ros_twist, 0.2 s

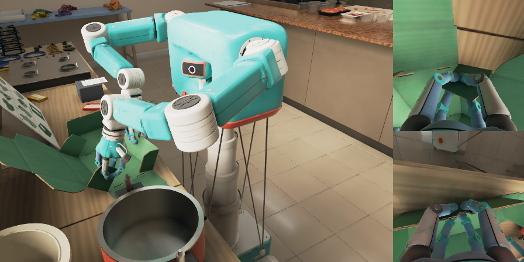R 339 -17 51, 13 25 -96, 57 78 27, 3, tips 0 -11 122, 15 0 122, 0 5 122, -7 0 123. L 471 130 57, 27 -4 -96, 58 80 13, 4, tips 0 9 122, 8 0 122, 0 -8 123, -7 0 123. Base. Camera 563 896 607, -39 -77 -50, -88 47 -4

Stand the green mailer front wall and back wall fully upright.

right_twist: {linear: {x: -0.019, y: -0.112, z: 0.003}, angular: {x: -0.02, y: 0.04, z: -0.11}}
right_gripper: {position: 0.000}
right_thumb: {thumb_x: 0.000, thumb_y: 0.000, thumb_z: 0.000}
right_index: {index_x: 0.000, index_y: 0.000, index_z: 0.000}
right_middle: {middle_x: 0.000, middle_y: 0.000, middle_z: 0.000}
right_ring: {ring_x: 0.000, ring_y: 0.000, ring_z: 0.000}
left_twist: {linear: {x: -0.033, y: -0.137, z: -0.023}, angular: {x: 0.06, y: -0.01, z: -0.09}}
left_gripper: {position: 0.000}
left_thumb: {thumb_x: 0.000, thumb_y: 0.000, thumb_z: 0.000}
left_index: {index_x: 0.000, index_y: 0.000, index_z: 0.000}
left_middle: {middle_x: 0.000, middle_y: 0.000, middle_z: 0.000}
left_ring: {ring_x: 0.000, ring_y: 0.000, ring_z: 0.000}
cmd_vel: {linear: {x: 0.000, y: 0.000}, angular: {z: 0.00}}
